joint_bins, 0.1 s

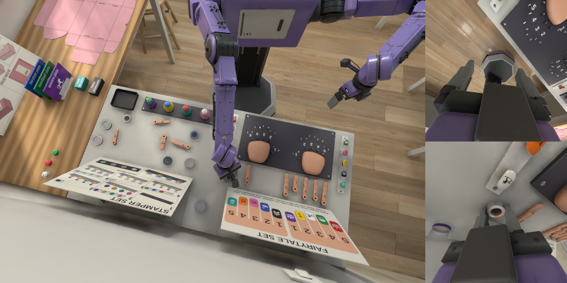R joints 113 -19 -13 56 -160 55 -55, 684 -115 17, 22 15 -96, -55 83 0, 38. L joints 155 72 37 124 74 108 -147, 400 308 165, 0 0 -100, 41 -91 0, 94. Torso joints 649. Base. Camera 826 -157 984, -29 -3 -96, -3 100 -3

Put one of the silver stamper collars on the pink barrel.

136 130 132 134 125 133 114 1 128 128 128 128 128 128 128 255 128 128 128 128
